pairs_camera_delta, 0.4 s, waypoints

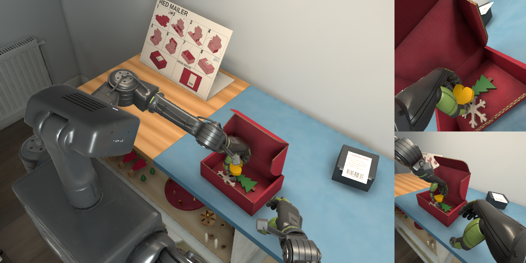R 194 239 1052, -36 28 89, 45 -78 44, 61, tips 15 9 124, 21 85 125, 4 85 125, -12 85 121, -28 87 109. L 128 113 1249, 0 70 71, -81 42 -41, 53, tips 15 -14 124, 20 -79 125, 5 -84 125, -12 -75 121, -27 -78 109. Base. Camera 1893, 0 -70 -72

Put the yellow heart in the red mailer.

R: position x=-1 y=+0 z=+0 thumb thumb_x=+0 thumb_y=+0 thumb_z=+0 middle middle_x=+0 middle_y=+0 middle_z=+0 little little_x=+0 little_y=+0 little_z=+0 | L: position x=-1 y=+19 z=+20 rotation rx=+0.1 ry=+0.1 rz=-0.2 grip=-15 thumb thumb_x=+0 thumb_y=-14 thumb_z=-2 index index_x=-1 index_y=+4 index_z=+0 middle middle_x=+1 middle_y=+8 middle_z=-2 ring ring_x=+0 ring_y=+0 ring_z=+0 little little_x=+0 little_y=+0 little_z=+0 | base forward=+0 left=+0 turn_left=+0.0
